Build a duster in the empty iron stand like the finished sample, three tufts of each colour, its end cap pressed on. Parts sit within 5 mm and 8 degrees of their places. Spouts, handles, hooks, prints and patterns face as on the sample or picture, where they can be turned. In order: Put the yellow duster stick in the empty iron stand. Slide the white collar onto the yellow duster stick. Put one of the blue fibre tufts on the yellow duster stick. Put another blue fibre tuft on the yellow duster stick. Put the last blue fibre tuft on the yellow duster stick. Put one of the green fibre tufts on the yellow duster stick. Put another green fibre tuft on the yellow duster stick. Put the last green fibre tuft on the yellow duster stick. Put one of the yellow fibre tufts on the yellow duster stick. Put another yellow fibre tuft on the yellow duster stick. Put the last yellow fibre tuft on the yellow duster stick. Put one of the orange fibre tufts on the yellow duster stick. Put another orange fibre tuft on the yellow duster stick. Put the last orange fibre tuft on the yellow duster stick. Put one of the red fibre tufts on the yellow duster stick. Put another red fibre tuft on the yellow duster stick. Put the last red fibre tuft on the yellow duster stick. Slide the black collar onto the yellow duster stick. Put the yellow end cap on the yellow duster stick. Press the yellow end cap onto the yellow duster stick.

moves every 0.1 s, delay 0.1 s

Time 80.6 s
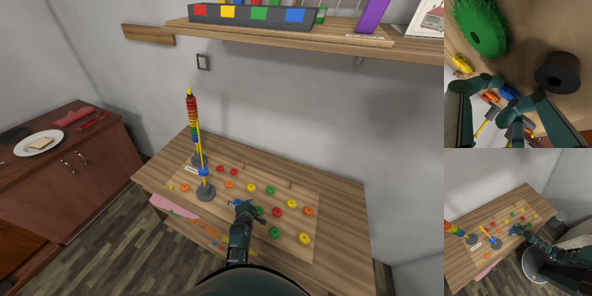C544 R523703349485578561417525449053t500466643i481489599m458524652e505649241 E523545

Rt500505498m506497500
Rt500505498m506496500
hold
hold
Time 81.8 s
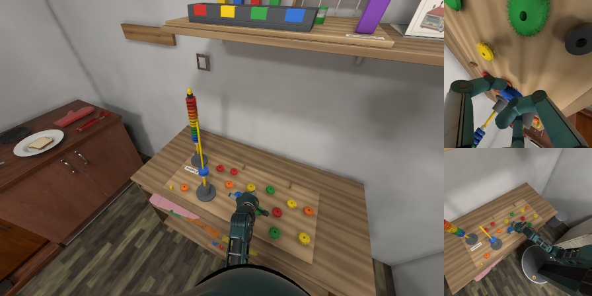C544 R524686353484578560418524448048t500470641i481489599m461523653e505649244 E523545

R487448512499489501500
R485448512500487501500
R484449512501485500500
R484449512502483500500
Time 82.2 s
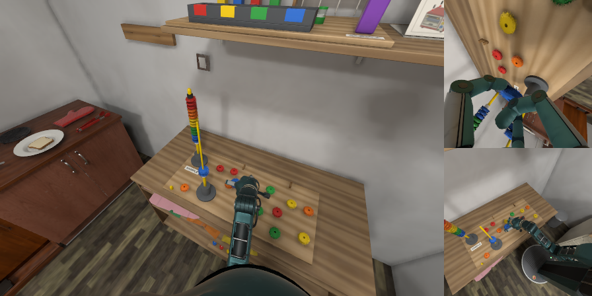C544 R518664358475579556427523435048t500470641i481489599m461523653e508649255 E523545

R485449512502483500500
R486449514502484500500
R488449515502484500500
R489448516502484500500
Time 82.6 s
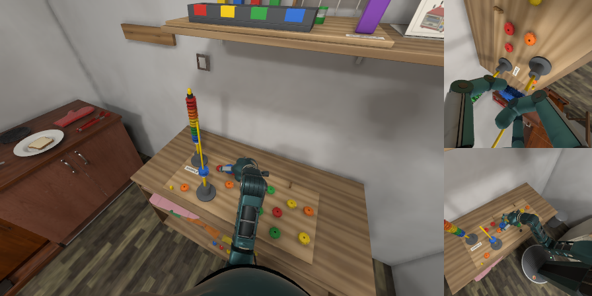C544 R511642363462577551445525421048t500470641i481489599m461523653e512645270 E523545

R491448516502485500500
R493448515502487501500
R494447514502488501500
R493447513501489501500
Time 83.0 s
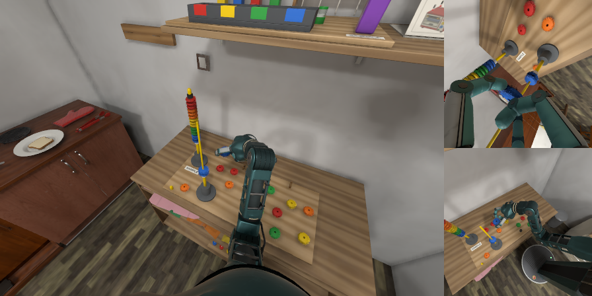C544 R507620370452576544463528411048t500470641i481489599m461523653e518634290 E523545

R492447511500489501500
R490447508499489501500
R487448505499490501500
R479450501499489501500
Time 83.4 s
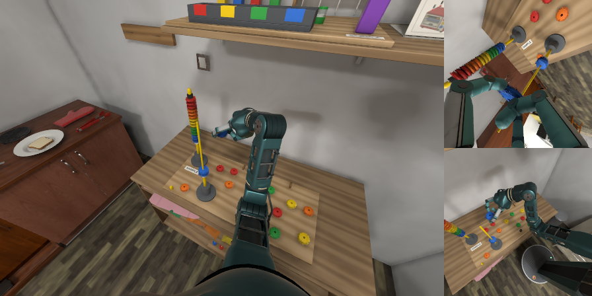C544 R504598374445575536478528407048t500470641i481489599m461523653e523618307 E523545

R472455497498489500500
R465468493498489498500
R463482491499490498500
R470495492499492499500
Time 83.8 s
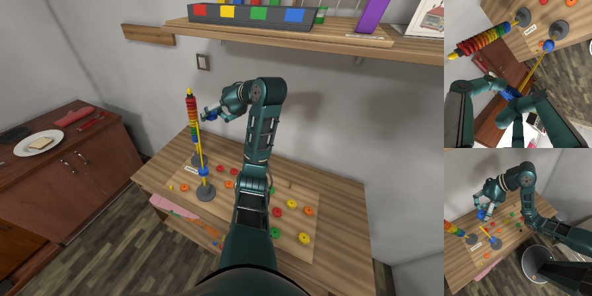C544 R493580373440576525493525404048t500470641i481489599m461523653e521602318 E523545

R481502495499496499500
R492504498500498499500
R498502499
hold
